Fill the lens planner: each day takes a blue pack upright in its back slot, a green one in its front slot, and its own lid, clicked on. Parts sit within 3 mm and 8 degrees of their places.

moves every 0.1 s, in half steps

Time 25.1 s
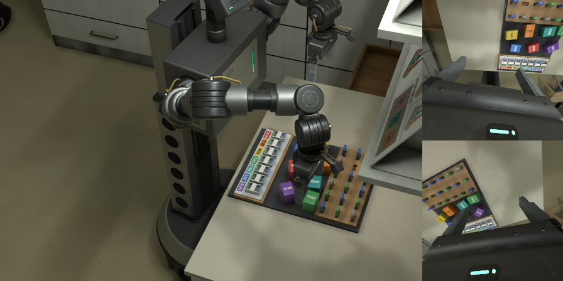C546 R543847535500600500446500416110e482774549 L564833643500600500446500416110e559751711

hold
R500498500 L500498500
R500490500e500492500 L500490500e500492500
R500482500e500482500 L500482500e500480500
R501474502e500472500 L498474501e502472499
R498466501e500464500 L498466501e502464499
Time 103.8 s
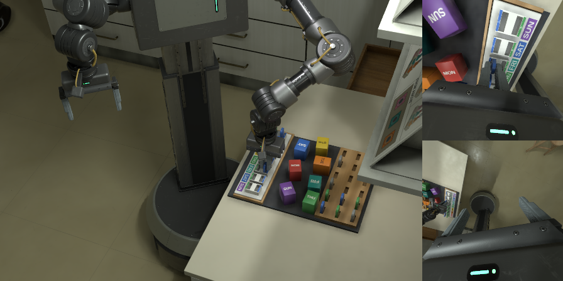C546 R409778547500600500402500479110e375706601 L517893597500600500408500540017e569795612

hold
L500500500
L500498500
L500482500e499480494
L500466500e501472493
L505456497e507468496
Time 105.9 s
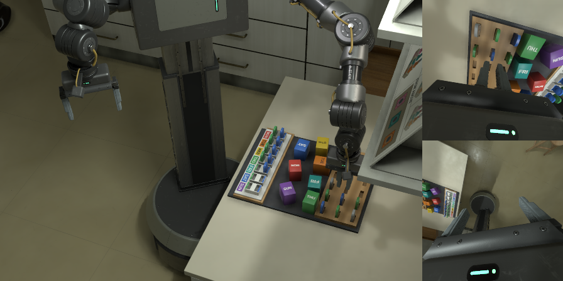C546 R409778547500600500402500479110e375706600 L576883563499600500408499540016e581783617

L563514464
L545528474
L525544483
L512554493
L503546498e469540494
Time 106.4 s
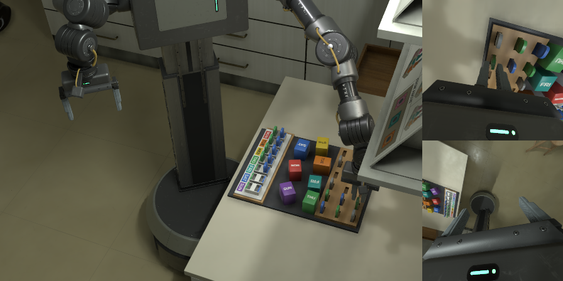C546 R409778547500600500402500479110e375706600 L585893559499600500408499540016e569793612

L500530500
L499514498
L500504500
hold
hold
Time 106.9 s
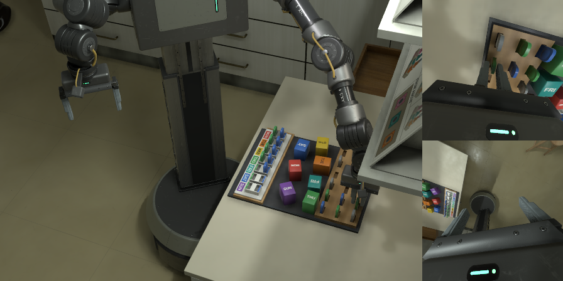C546 R409778547500600500402500479110e375706601 L585896558500600500408500540016e567797612

L500500500500500500484
hold
hold
hold
L500498500
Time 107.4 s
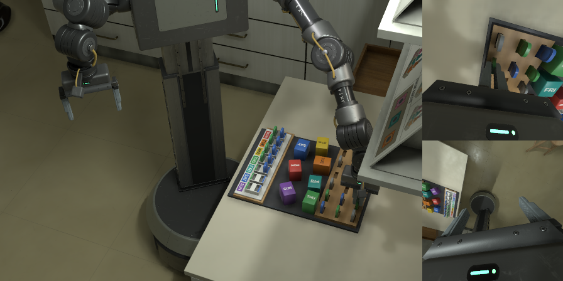C546 R409778547500600500402500479110e375706601 L585896558500600500408500540007e566797612

L500482500
L498464501
L499440503
L494426506
L480432514
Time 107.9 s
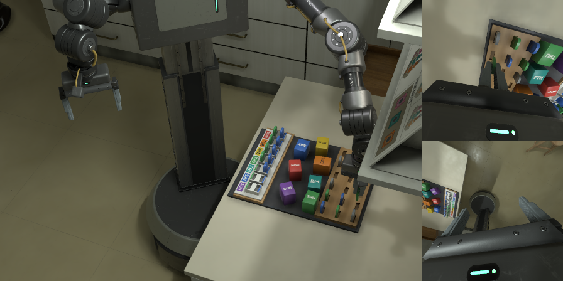C546 R409778547500600500402500479110e375706601 L584882559500600499408500540007e575786614

L461452524
L441474534
L428488539e527478519
L422498544
L420500545
